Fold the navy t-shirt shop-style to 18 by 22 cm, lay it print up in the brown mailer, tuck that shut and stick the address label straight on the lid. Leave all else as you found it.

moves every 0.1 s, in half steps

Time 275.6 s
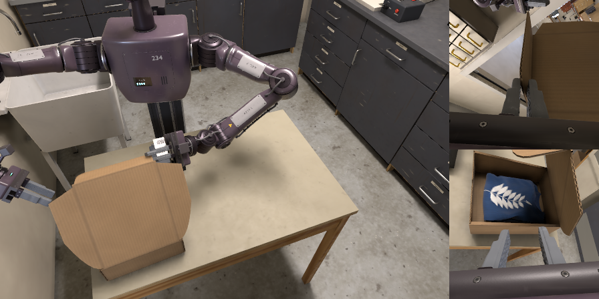C548 R375680369577563496531457415039e314627453 L441667396427467440524569432009e549651468

R494480479496490482500 L503506498467496493500
R497480480496490482500 L505504496467496493500
R502482480496492482500 L505502496467496493500
R503484482498494484500 L503504495467496493500
R509486485498494488500 L503504495467498493500
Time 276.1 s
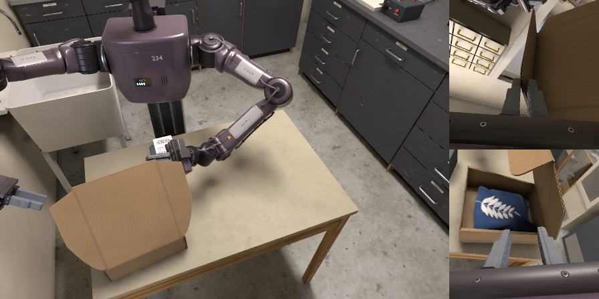C548 R374676363587550501530450419036e319628447 L442669394426455450531544415009e545658464

R511488488498496491500 L505504496468498495500
R514490492498498494500 L505504496469498496500
R515490493498498494500 L503504498471498495500
R512492496 L502502499478498497500
R510494500500500497500 L503500500486500498500
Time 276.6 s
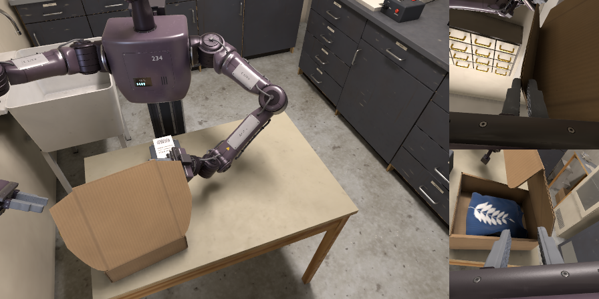C548 R377674360589545502529447420036e322629443 L442670393425447461533521408009e541662460

L501498502492500499500
hold
L502498503
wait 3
L502498503
hold
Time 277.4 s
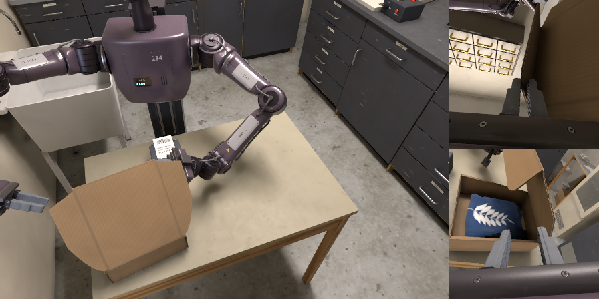C548 R378674360589545502529447420036e321629443 L442670393425447462533519408009e540662460

L504498505
hold
L502498503
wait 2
R504498489495496504500 L501502502
R507500474493494508500 L501504502
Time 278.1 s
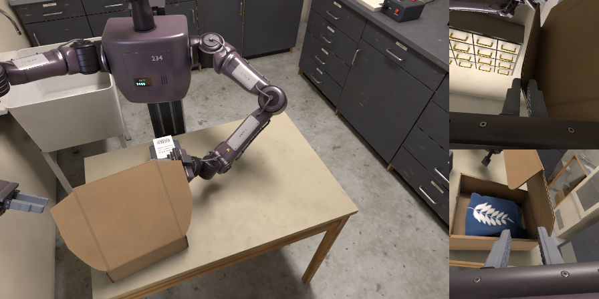C548 R378674359589546503530447421036e323629442 L443670393425447462534519408009e540663460

R514500469492496509500 L503506500
R517500474492496509497 L503506500
R523500481492496509497 L502504503
R526498487492496506500 L501502504
R516498495
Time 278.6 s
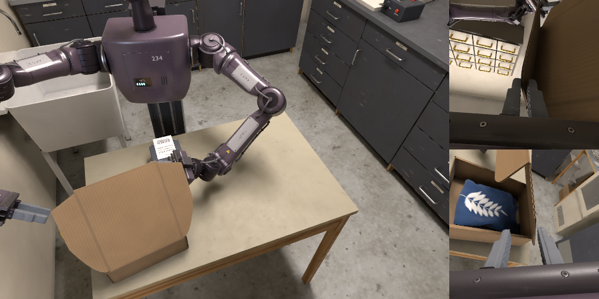C548 R383674352585553503538444427036e332626436 L443672392425447462533519408009e540664460

R507498499498500501497 L501500502
R502498503
hold
hold
hold
R507502502
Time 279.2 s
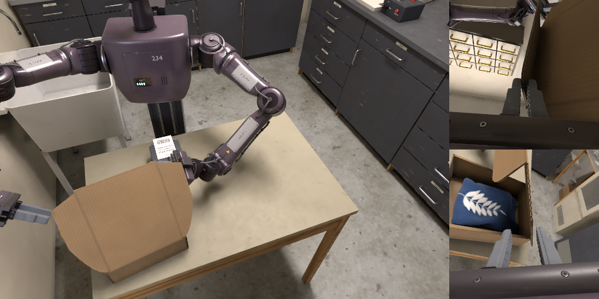C548 R383674352585553503538443427033e332626435 L443672392425447462533519408008e539664460

R512504503500500500496
R521508504
R525510503500500500491
R527512502
R527510499500500500497
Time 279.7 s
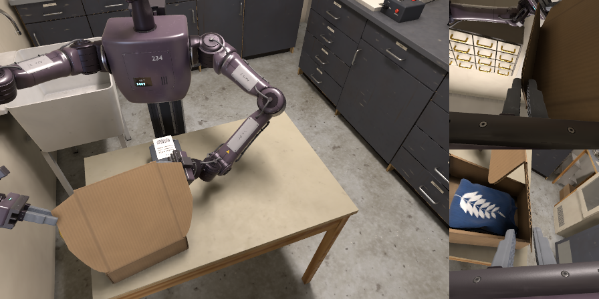C548 R389677351585553503538444427024e333628434 L443672392425447462533519408008e539664460

R526506497
R525502496500500500497
R518500496
R512500498
R506498501
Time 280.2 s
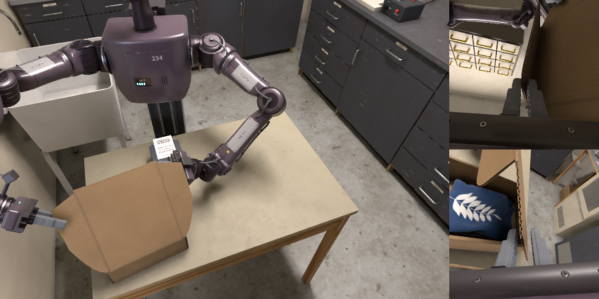C548 R394679350585553504538444427018e335629432 L443672392425447462533519408008e539664460

hold
hold
R500498503500500500490
hold
hold
hold
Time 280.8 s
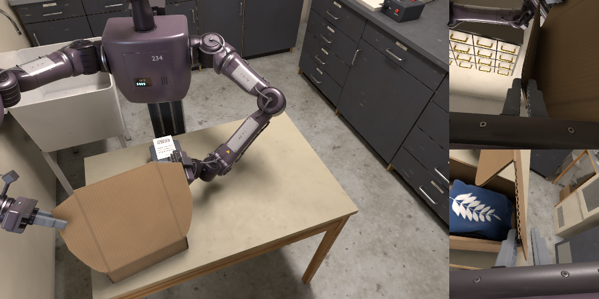C548 R394678349585553504538444427017e336629432 L443672392425447462533519408008e539664460

hold
hold
hold
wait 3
L501498504505500503504
L499496508513500507505
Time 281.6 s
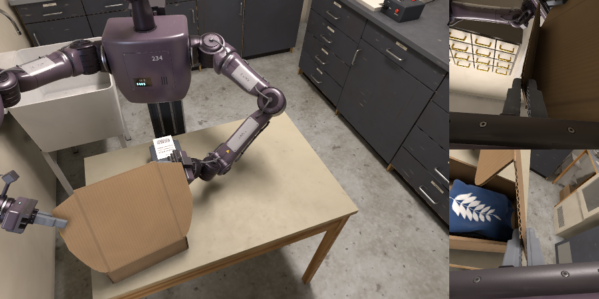C548 R394678349585553504538444427006e336629432 L443672392426447460533523408008e540664460

L497494510522500511500
L497492512528500516510
L499492511531500516500
L499490511532500515504
L499490511532500515500
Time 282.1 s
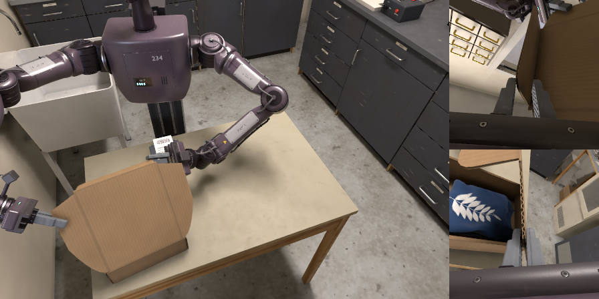C548 R394678349585553504538444427006e336629432 L442670395433450445528552419022e542665464

L500492513531500516504
L506500523528500516500
L516508536526500513500
L528514542524500511500e522492531
L535512538522502508500
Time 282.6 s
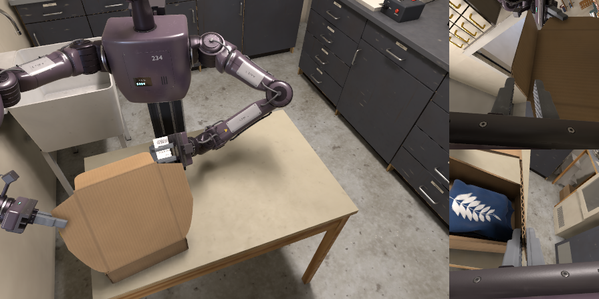C548 R394678349585553504538444427006e336629432 L446672402439458433519574436026e547664470

L531508526525506506500
L522502515530510502503
L517498512533512499500
L517496512534512498500
L520494512534510498500
